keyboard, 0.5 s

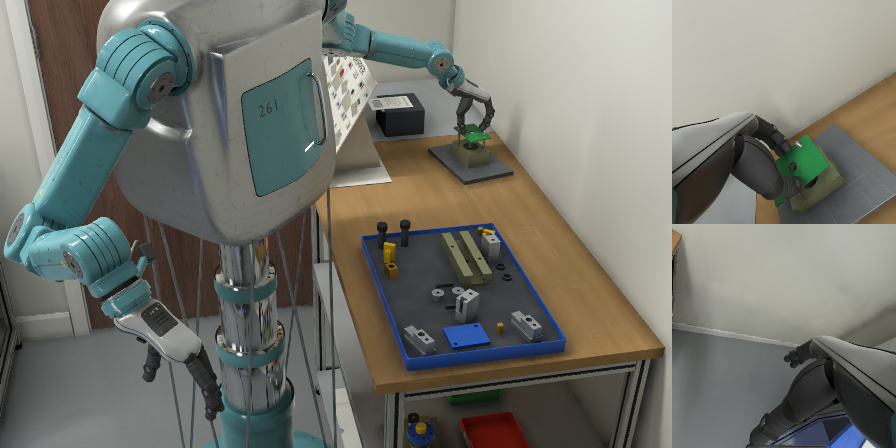R -215 796 883, 0 100 0, 84 0 -55, 96, tips 15 -12 123, 21 106 124, 4 106 125. L 338 935 2000, 2 100 0, -92 1 -39, 39, tips 15 -18 124, 23 -69 124, 6 -76 125. Base. Camera 1888, 0 52 85, 100 1 0

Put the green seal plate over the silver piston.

L> r22 x15
